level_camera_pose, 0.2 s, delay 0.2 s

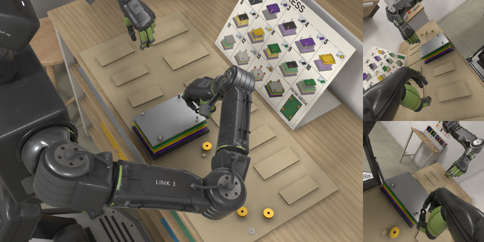R 40 1080 804, -1 100 0, -76 0 65, 5, tips 18 32 106, 18 60 108, 7 43 70, -10 41 63, -21 40 57. L -135 1063 1061, 1 100 0, -72 1 70, 30, tips 15 -25 125, 24 -69 126, 6 -70 126, -10 -40 66, -21 -39 60. Base. Camera 1191, 0 81 58, 100 0 0
R510770451499600500424500565005t500500500i500500500m500500500r500500500l500500500 L466766515501600500428501570030t500500500i500500500m500500500r500500500l500500500 B500500500

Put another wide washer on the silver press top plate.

R510773451498600500422499562003t500501499i500498499r500500499l500500499 L466766515500600500428500570029t500499499
